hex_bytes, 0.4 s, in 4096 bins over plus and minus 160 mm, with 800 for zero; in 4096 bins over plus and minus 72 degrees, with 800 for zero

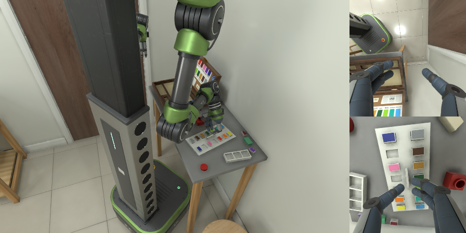R 218 831 785, 0 100 0, -52 0 85, 14, tips 0 -16 145, 12 15 147, -12 15 147. L -191 658 1312, 0 100 0, -16 0 99, 59, tips 0 39 146, 12 -38 147, -12 -37 147. Base. Camera 1700, 1 68 73, 100 -2 0

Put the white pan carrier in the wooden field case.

8007F58DD800800800E3280080080080080080080080080080080080080080080086E800800800800800800800800800800800800
